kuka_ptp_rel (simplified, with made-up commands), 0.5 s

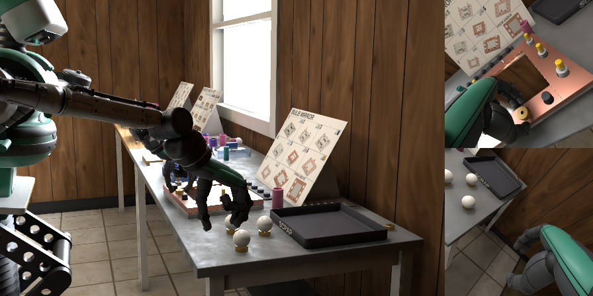R joints 44 104 -48 125 79 -40 24, 439 -368 913, 0 0 -100, 99 17 0, 43, tips 15 18 124, 24 76 126, 6 76 125, -10 40 66, -21 39 60. L joints 95 69 -110 123 37 -56 76, 480 224 817, 0 -1 -100, -100 -2 0, 31, tips 15 -23 124, 24 -69 125, 6 -70 125, -10 -41 66, -22 -40 59. Torso joints 226. Base. Camera 189 -1207 1222, 28 94 -19, 96 -29 -1

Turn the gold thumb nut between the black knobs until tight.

R: PTP_REL {A1 0.00, A2 0.07, A3 -0.02, A4 0.09, A5 -0.06, A6 0.04, A7 0.08}
R: GRIP(43.2)
L: PTP_REL {A1 -4.86, A2 -19.07, A3 7.42, A4 -10.91, A5 12.01, A6 -38.97, A7 49.84}
L: GRIP(31.0)
